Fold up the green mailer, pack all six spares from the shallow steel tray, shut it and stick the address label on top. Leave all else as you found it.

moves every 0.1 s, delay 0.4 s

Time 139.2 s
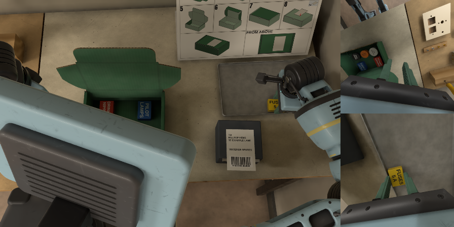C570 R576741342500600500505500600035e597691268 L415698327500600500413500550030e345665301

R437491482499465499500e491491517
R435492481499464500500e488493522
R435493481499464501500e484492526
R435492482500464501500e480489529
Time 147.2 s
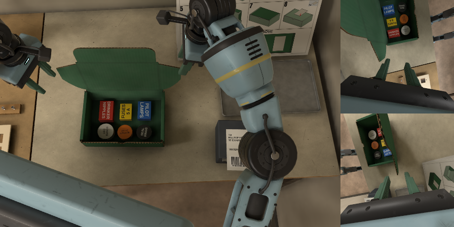C570 R504695354476597491500509600040e543666290 L419695343520598492466500406040e362662287

hold
L500499500
hold
hold
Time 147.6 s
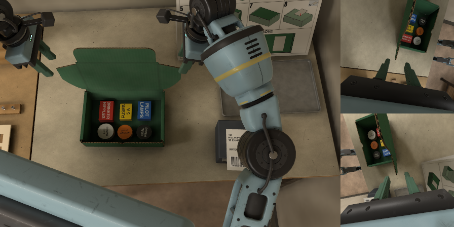C570 R504695354476597492501508600040e543666290 L421695353524597491500491400040e373663291

R489514498499502500484 L512514499499500500484
R479525496498504500500 L521525499498499500500
R483522496 L518523500
R491511498 L509511500
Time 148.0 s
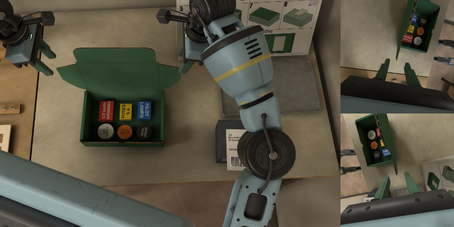C570 R504695354476597492501508600040e543666290 L421695353524597492499492400040e373663291

L504504498
hold
R500500500
R500501500500500500476 L500500501500500500476
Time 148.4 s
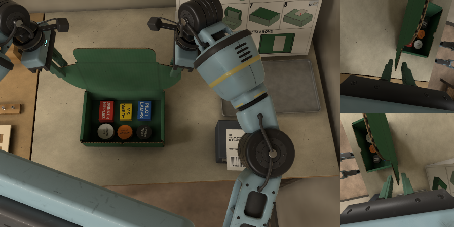C570 R498703353476597491504510599024e544670290 L427702353524597490500490401024e375666293

hold
hold
hold
hold
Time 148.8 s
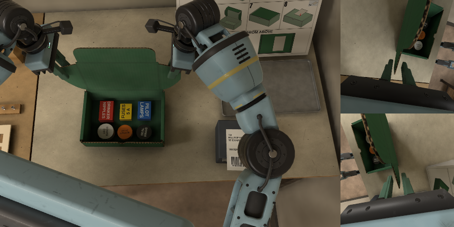C570 R497703353476597491504510599024e544670290 L428703352524597490500490401023e375666293

hold
R499499494500518498500 L501499494500481502500
R498498488500537497500 L503498488501463503500
R495498485500543496500 L505498485502457504500e477480485
